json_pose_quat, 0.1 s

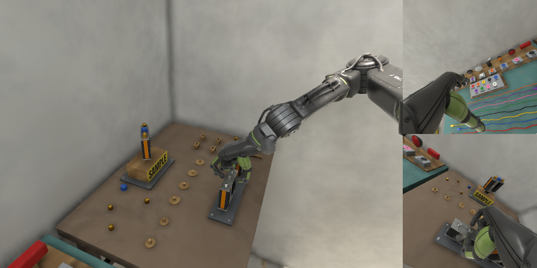R 379 -357 102, 2 12 -99, 97 -23 -1, 17, tips 17 24 107, 18 68 108, 7 45 63, -10 42 56, -22 42 51. L 512 320 382, 0 0 -100, -100 0 0, 96, tips 15 12 123, 21 -106 124, 4 -106 125, -13 -107 122, -28 -104 102. Base. Camera 401 137 547, 11 -85 -52, -99 -14 3
{"right": {"position": [0.379, -0.357, 0.102], "rotation": [0.041, -0.784, -0.618, -0.044], "gripper": 0.017, "thumb": [0.017, 0.024, 0.107], "index": [0.018, 0.068, 0.108], "middle": [0.007, 0.045, 0.063], "ring": [-0.010, 0.042, 0.056], "little": [-0.022, 0.042, 0.051]}, "left": {"position": [0.512, 0.320, 0.382], "rotation": [0.001, 0.707, -0.707, 0.000], "gripper": 0.096, "thumb": [0.015, 0.012, 0.123], "index": [0.021, -0.106, 0.124], "middle": [0.004, -0.106, 0.125], "ring": [-0.013, -0.107, 0.122], "little": [-0.028, -0.104, 0.102]}, "base": [0.000, 0.000, 0.000]}

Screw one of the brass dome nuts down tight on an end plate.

{"right": {"position": [0.380, -0.357, 0.102], "rotation": [0.040, -0.784, -0.618, -0.045], "gripper": 0.023, "thumb": [0.016, 0.020, 0.107], "index": [0.017, 0.074, 0.108], "middle": [0.007, 0.044, 0.070], "ring": [-0.010, 0.042, 0.059], "little": [-0.022, 0.041, 0.054]}}
